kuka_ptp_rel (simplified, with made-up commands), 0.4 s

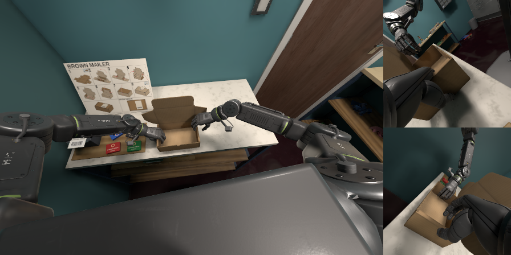R joints 34 52 -60 105 90 -45 -49, 427 -113 102, 4 19 -98, 18 96 20, 28, tips 13 18 104, 18 59 105, 4 59 105, -11 58 102, -23 59 92. L joints 77 33 -129 80 -25 31 75, 439 105 14, -2 -9 -100, 17 98 -9, 3, tips 14 -34 103, 20 -50 105, 4 -49 104, -11 -48 102, -23 -47 91. Torso joints 815. Base. Camera 118 -14 668, 50 -10 -86, -19 -98 0

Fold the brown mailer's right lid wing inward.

R: PTP_REL {A1 -6.80, A2 7.57, A3 9.45, A4 -5.64, A5 18.69, A6 -0.55, A7 -17.27}
R: GRIP(28.3)
R: SET_little({little_x 0.4, little_y 1.0, little_z 0.1})
L: PTP_REL {A1 -0.05, A2 -0.02, A3 0.05, A4 -0.13, A5 0.03, A6 0.10, A7 -0.04}
L: GRIP(0.0)
